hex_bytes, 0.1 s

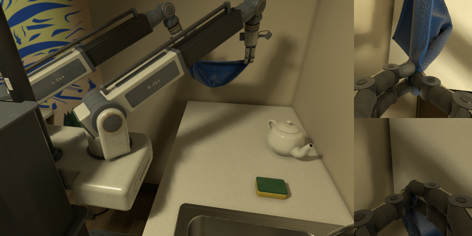R 322 292 1030, 12 95 30, -14 31 -94, 0, tips 0 -8 146, 12 3 146, -12 5 148. L 63 291 1081, 47 87 18, -15 28 -95, 0, tips 0 6 145, 12 -6 147, -12 -7 148. Camera 622, -1 50 87, 100 2 0

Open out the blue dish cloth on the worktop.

800800800800800800FFF800800800800800800800800800800800800800800800FFF800800800800800800800800800
